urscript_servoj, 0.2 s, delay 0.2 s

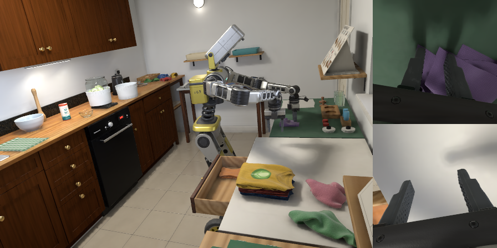R joints 87 55 -100 114 83 -79 -25, 397 -225 898, 1 0 -100, 99 -10 1, 60. L joints 61 27 -68 66 66 -84 39, 537 180 814, 0 -6 -100, 8 -100 6, 27. Torso joints 426. Base. Camera 365 -1817 1501, -28 91 -31, 96 25 -14
servoj([1.5109, 0.9684, -1.7513, 1.9825, 1.4406, -1.3705, -0.4396]) # right
rq_move(116) # right
servoj([1.0606, 0.4741, -1.1947, 1.1524, 1.1579, -1.4648, 0.6865]) # left
rq_move(193) # left
set_torso([0.426])
set_base([0.000, 0.000, 0.0000])

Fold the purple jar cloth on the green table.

servoj([1.5115, 0.9694, -1.7511, 1.9844, 1.4406, -1.3709, -0.4388]) # right
servoj([1.0681, 0.4785, -1.1927, 1.1651, 1.1599, -1.4766, 0.6797]) # left
set_base([0.000, 0.000, -0.0003])
